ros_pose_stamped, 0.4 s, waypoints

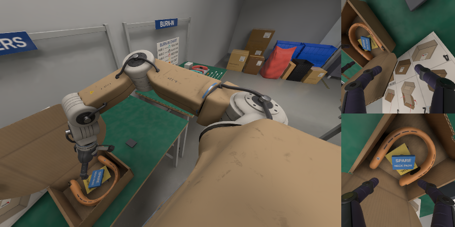R 466 -59 139, 23 24 -94, -66 75 3, 80, tips 0 -48 146, 0 48 147. L 559 180 228, 10 -36 -93, 54 81 -25, 67, tips 0 42 146, 0 -42 147. Base. Head -57 42. Camera 65 -68 631, 40 -62 -68, -83 -55 0
right_pose: {position: {x: 0.4662, y: -0.0585, z: 0.1386}, orientation: {x: -0.345, y: 0.924, z: 0.071, w: 0.151}}
right_gripper: {position: 0.0799}
right_thumb: {thumb_x: 0.0000, thumb_y: -0.0484, thumb_z: 0.1461}
right_index: {index_x: 0.0000, index_y: 0.0481, index_z: 0.1466}
left_pose: {position: {x: 0.5585, y: 0.1799, z: 0.2279}, orientation: {x: 0.268, y: 0.945, z: -0.161, w: 0.097}}
left_gripper: {position: 0.0671}
left_thumb: {thumb_x: 0.0000, thumb_y: 0.0422, thumb_z: 0.1463}
left_index: {index_x: 0.0000, index_y: -0.0415, index_z: 0.1469}
base: {forward: 0.0000, left: 0.0000, turn_left: 0.000}
head: {pan: -0.988, tilt: 0.740}

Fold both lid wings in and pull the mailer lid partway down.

right_pose: {position: {x: 0.5035, y: -0.1741, z: 0.2096}, orientation: {x: -0.227, y: 0.965, z: 0.109, w: 0.072}}
right_gripper: {position: 0.0710}
right_thumb: {thumb_x: 0.0000, thumb_y: -0.0433, thumb_z: 0.1461}
right_index: {index_x: 0.0000, index_y: 0.0419, index_z: 0.1466}
left_pose: {position: {x: 0.5587, y: 0.1789, z: 0.2279}, orientation: {x: 0.268, y: 0.945, z: -0.159, w: 0.097}}
left_gripper: {position: 0.0675}
left_thumb: {thumb_x: 0.0000, thumb_y: 0.0421, thumb_z: 0.1456}
left_index: {index_x: 0.0000, index_y: -0.0418, index_z: 0.1469}
base: {forward: 0.0000, left: 0.0001, turn_left: 0.000}
